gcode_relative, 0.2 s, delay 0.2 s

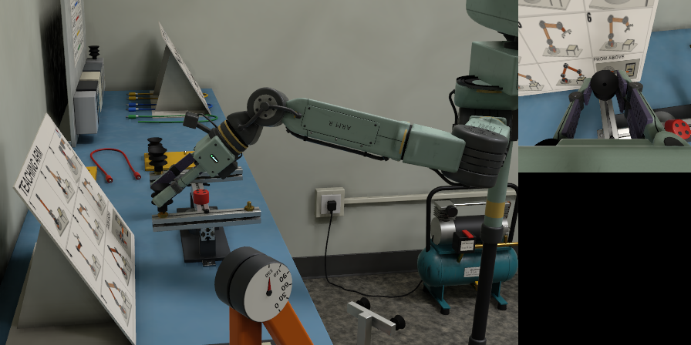R 919 178 990, 76 -10 -64, -14 -99 0, 38. Base. Camera 956 1459 1452, -15 -94 -32, -99 16 1

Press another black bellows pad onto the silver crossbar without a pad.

G91 G1 X-0.2 Y-0.1 Z-3.6 A0.0 B0.0 C0.0 S27.5
